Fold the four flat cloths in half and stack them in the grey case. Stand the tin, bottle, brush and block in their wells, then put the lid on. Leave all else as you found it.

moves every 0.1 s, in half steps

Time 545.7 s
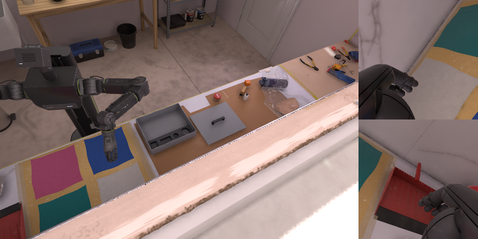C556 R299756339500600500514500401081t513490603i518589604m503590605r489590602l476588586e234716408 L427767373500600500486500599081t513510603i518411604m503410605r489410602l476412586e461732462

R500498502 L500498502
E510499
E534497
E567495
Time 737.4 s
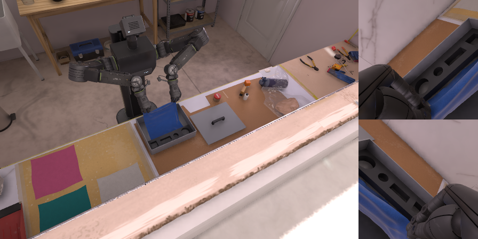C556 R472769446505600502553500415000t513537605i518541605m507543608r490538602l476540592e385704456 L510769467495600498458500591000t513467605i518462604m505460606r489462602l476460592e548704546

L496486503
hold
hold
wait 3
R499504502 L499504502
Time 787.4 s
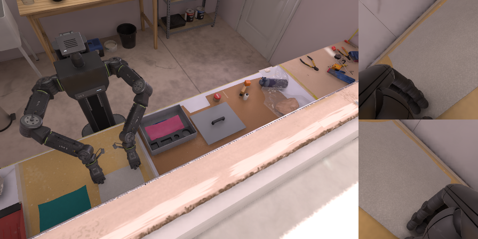C556 R413809352504600501550499413008t512525605i518543605m504548605r489545602l476547592e332738393 L452809371497600498459501591010t513474604i518453605m504452605r489456603l477453592e464739462

Rt500507500i500496499m500495500r500494500l501494500 L500504500t499495500i500505500m500504500r500506500l500505500
Rt500507500i500496499m500495500r500494500l501495500 Lt499495500i500505500m500504500l500505500
Rt500508499m500495500 Lt500495500i500505499m500504500l500505500
Rt500510499i499497499m500495500 Lt500493499i500506498m500504500
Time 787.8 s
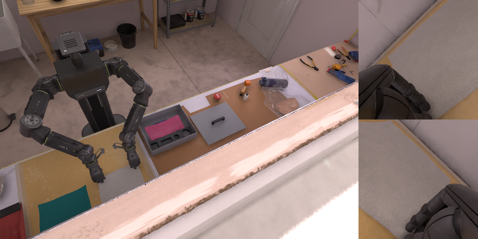C556 R413809352504600501550499413002t512528606i519541605m504543606r489539603l477541592e332738393 L452809371497600497459501591003t513471605i518456606m504456605r489461603l476458592e464739462

Rt500509499m500499500 Lt500492499m500504500
Rt502518494i498491496m500496497 Lm500505500
Rt503529487i498486493m501492495 Lt500490497i499502499m500502499
Rt504536482i497481491m501490495 Lt502479492i498508497m500505497
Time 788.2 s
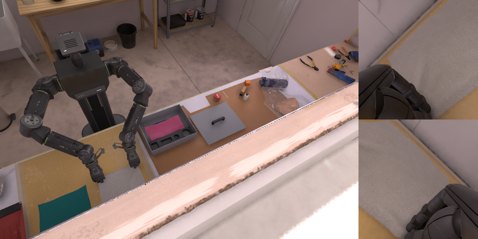C556 R413809352504600501550499413000t512530606i518541605m503542606r489538602l477540592e332738393 L452809371497600497459501591000t513470606i518460605m503459606r489462603l477461592e464739462

Rm501490495 Lt503469485i498513494m501507496
Rt504533483 Lt504468484i498515493m501508496
hold
hold
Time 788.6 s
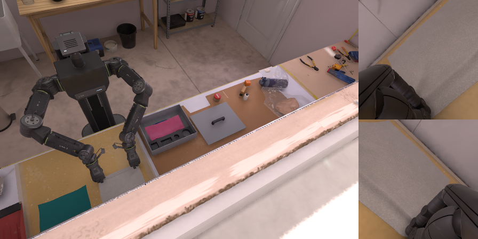C556 R414809352504600501550499414000t511535604i518536603m502541605r489538602l477540592e332738393 L452809371497600497459501591000t513467605i517463604m504458605r489462603l477461592e464738462

Lm500510495
Lt504469484i498513493
hold
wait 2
R498498499 L503496499
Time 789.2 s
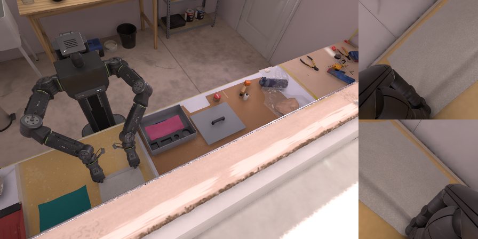C556 R414809352504600501550499414000t511535604i518536603m502541605r489538602l477540592e332738393 L452809371497600497459501591000t512466605i518462604m502458605r489462603l477461592e464739462

R501488498 L503486499e494490494
R503478495 L503476495
R504468493 L503468495
R504464493t506522487i498487493 L504462493m502512494
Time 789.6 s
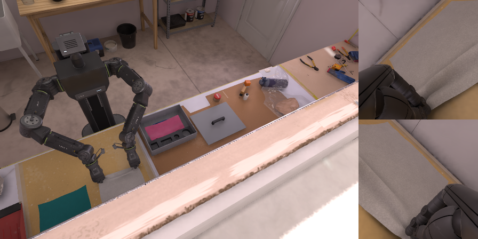C556 R414807350503600501550499413000t511542602i518536603m502540605r489538602l477540592e332737393 L453807370497600498459501591000t511462604i518462604m502457606r489462603l477461592e463736462

R502462492 L506462494
R503464490 L507462492
R503464490 L507464492
R504470493t503498501i500503501m501501500r500504500l500504500 L504468493
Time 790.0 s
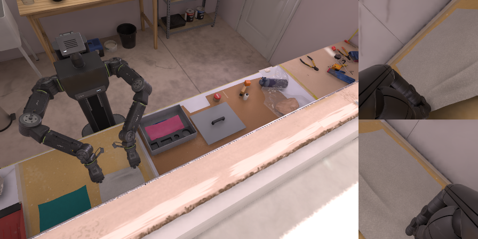C556 R415801349504600501550499413000t510542602i517536603m502540605r489538602l477540592e332735393 L454801369497600498459501591000t513463604i518460605m506456607r489462603l477461592e463735462

R503474495 L503474495
Rt503502500i500499500m501499499
Rt504516492i499490496m501494497
Rt502506497i500496498m501497498
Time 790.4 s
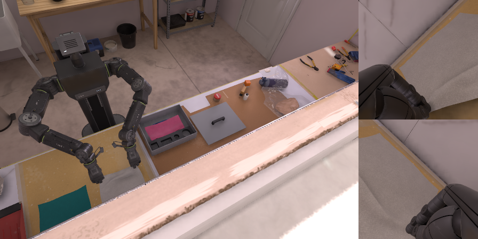C556 R415798348503600501550499414000t510542602i517539604m503541605r489542602l477544592e333734393 L454798368497600498459501591000t513463604i518460605m506456607r489462603l477461592e463734462

R499498502t501497501i502501501m501500500
Rt502496500i503503501m501500500
Rt500497500i501502501
R499498502500502500500t500495500i502503501m499501500r500502500l499501500
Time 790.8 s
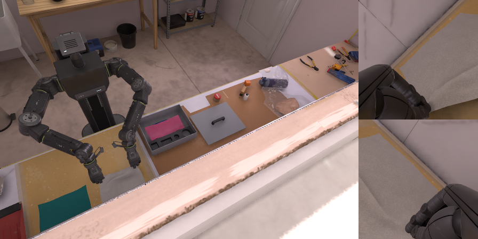C556 R415798348504600501550499414000t511541602i519539605m503542605r489542602l477544592e333734393 L454797368497600498459501591000t513463604i518460605m506456607r489462603l477461592e463734462

R500500504500504500500t499488501i502510503m499509501r500508500l500505500
R502500505500508500500t499480502i503518503m499518503r500515501l499514500
R501502507498512499500t499478502i501521502m498516501r500515500l500516500
R501504510498514499500i500511499m500510499
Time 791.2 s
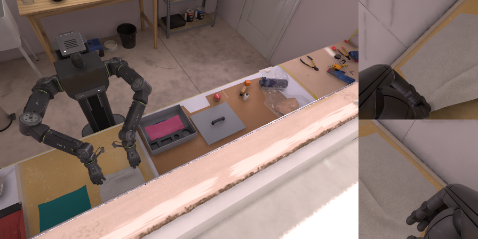C556 R415798348504600501547499412020t510523603i521554608m502557607r489555603l476556592e333734393 L454798368497600498459501591000t513463604i518460605m506456607r489462603l477461592e463734462

R500506512498514499500t501494500i499509499e517496503
R499510513498514499500i498503499m502502500
R499512513498514499500t501500501m501500500
R501512514500512500500t501501501
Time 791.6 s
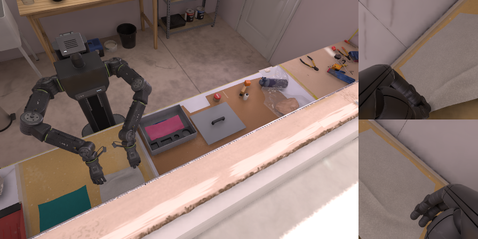C556 R416799350504600499539498408031t511517603i519561606m503560606r489560602l476561592e335733394 L454798368497600498459501591000t513463604i518460605m506456607r489462603l477461592e463734462

R502514513
R502518513499504502500i499500499
R499522513t501501500i499499499
R499526513
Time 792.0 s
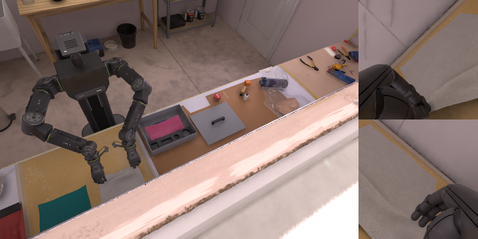C556 R416802351504600499536498407029t512519604i518560605m503560606r489560602l476561592e336734394 L454798368497600498459501591000t513463604i518460605m506456607r489462603l477461592e463734462

R499528513
R500530512
R501528507
R500524504
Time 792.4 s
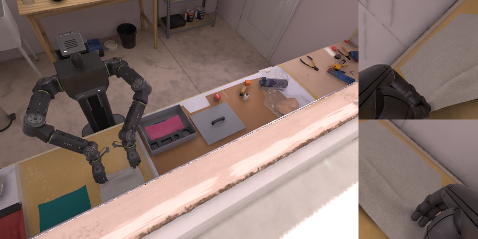C556 R416807353504600499536498407028t512519604i518559605m503560606r489560602l476561592e337736394 L454798368497600498459501591000t513463604i518460605m506456607r489462603l477461592e463734462

R498520503
hold
R499506502
Rm501500500
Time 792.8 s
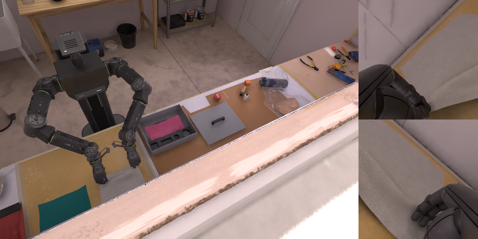C556 R416809353504600499536497407028t512519604i518559605m503560605r489560602l476561592e337738393 L454797368497600498459501591000t513463604i518460605m506456607r489462603l477461592e463734462

hold
Rt501500501
hold
Rt500501501i500497500m500497500r500497500l500497500
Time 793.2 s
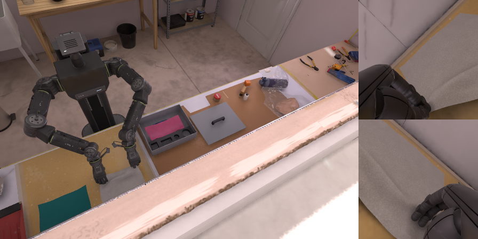C556 R416809353504600499536498407027t512520604i518559605m504560605r489560602l476561592e337738393 L454797368497600498459501591000t513463604i518460605m506456607r489462603l477461592e463734462

Rt500504500i500495500m500495500r500495500l500495500
Rt500505500i500495500m500495500r500495500
Rt500506500i500495500m500495500r500494500l501494500
Ri500495500m500495500r500494500l501494500
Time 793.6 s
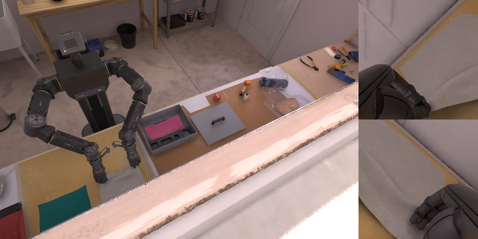C556 R416809353504600499536498407021t512521605i518554605m504555605r489554602l476557592e337738393 L454797368497600498459501591000t513463604i518460605m506456607r489462603l477461592e462734462

Rt501507500i500495500m500495500r500494500l500494500
Rt501508499i500495500m500495500r500494500l500494500
Rt501509499i500494500m500495500r500494500l500494500
Rt501510499i500494500m500495500r500494500l500494499
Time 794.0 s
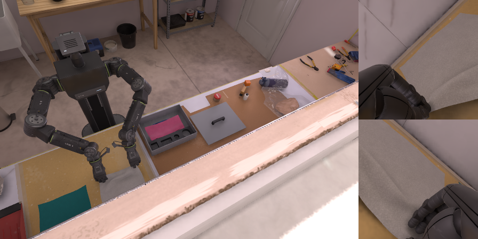C556 R416809353504600499536498407012t512523605i518547606m504548605r489546603l477548592e337738393 L454797368497600498459501591000t513463604i518460605m506456607r489462603l477461592e462734462

Rt501510499i500494500m500495500r500494500l500494499
Rt501510499i500494499m500495500r500494500l500494500
Rt500510499i500494499m500494500
Rt500510499m500494500
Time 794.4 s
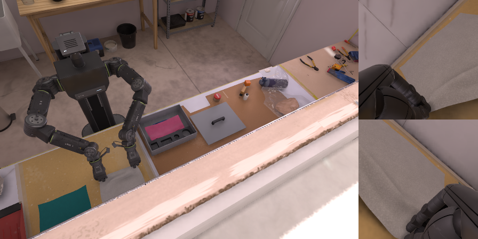C556 R416809353504600499536498407002t512528606i518542605m504543606r489539603l476541592e337738393 L454797368497600498459501591000t513463604i518460605m506456607r489462603l477461592e462734462

Rt500511499
Rt501513496i499497499m500497498
Rt502524491i498490496m500494497
Rt504534483i497484492m501491494
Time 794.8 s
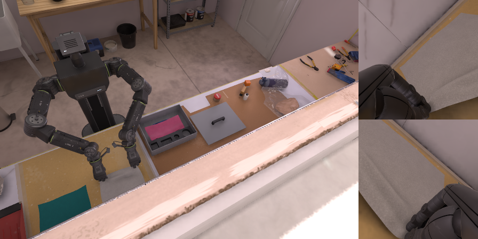C556 R416809353504600499536498407000t512531606i518542605m503540606r489538603l477540592e337738393 L454797368497600498459501591000t513463604i518460605m506456607r489462603l477461592e462734462

Rt504534482i497482491m501490494
Rm502491495
hold
hold
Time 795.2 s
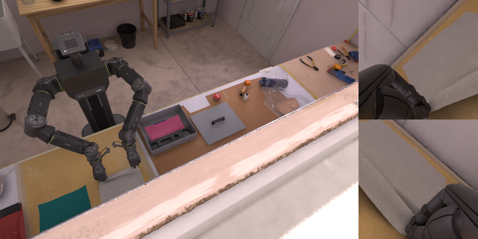C556 R416809353504600499536497407000t513537604i519539604m503540605r489538603l477540592e337738393 L454797368497600498459501591000t513463604i518460605m506456607r489462603l477461592e462734462

hold
hold
hold
hold
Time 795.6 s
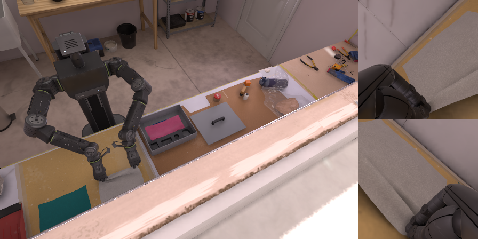C556 R416809353504600499536497407000t513537604i519539604m502540605r489538603l477540592e337738393 L454797368497600498459501591000t513463604i518460605m506456607r489462603l477461592e463734462

hold
R498496499
R499486497
R501476494t504528484e502486504
R500470491
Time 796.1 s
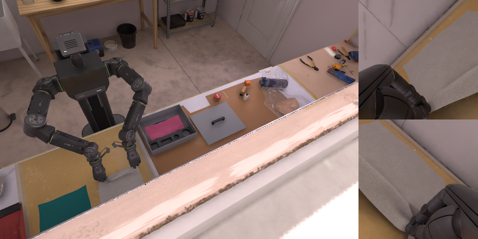C556 R416807352504600499536498407000t511543602i518539604m502540606r489538603l477540592e337737394 L454798367497600498459501591000t513463604i518460605m506456607r489462603l477461592e463734462

R501466489501496498500t505525486m502489494
R500466488501494498500t505520488i497486493
R499466486501488498500
R500468484500486500500
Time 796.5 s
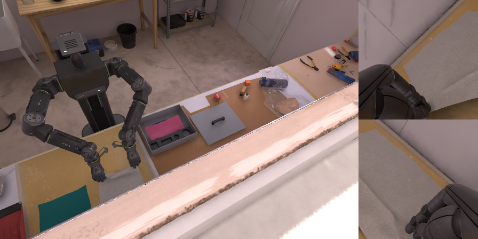C556 R417802350504600500540498408000t512545601i518539604m504539606r489538603l477540592e336735394 L454797368497600498459501591000t513463604i518460605m506456607r489462603l477461592e463734462

R499472486502484501500t501492503i499503501m500503500r500504500l500504500
R500478488502486501500
hold
R499492497t502501500i499495498m500499499
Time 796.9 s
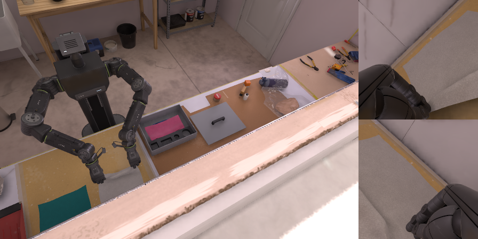C556 R417799348504600501546499411000t512544602i518542605m503541605r489542603l477543592e335734394 L454798368497600498459501591000t513463604i518460605m506456607r489462603l477461592e463734462

R499496502t501498500i500497499m500499499
Rt500494501i501500500m500501500
Rt499494501m500501500
hold
Rt499496500
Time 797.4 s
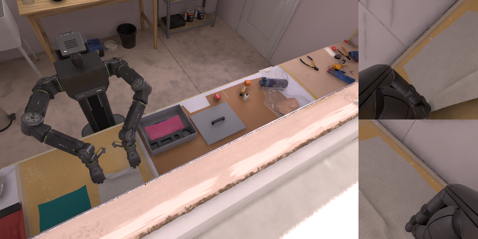C556 R417799348504600501547499412000t512543601i519541605m503541605r489542603l477544592e335734394 L454798368497600498459501591000t513463604i518460605m506456607r489462603l477461592e463734462

Ri501501500
Rt498496500
R499500502500502500500t498494501i502504501m499503501r500502500l500502500
R499500502500504500500t497485502i503512503m499512502r500510501l499508501
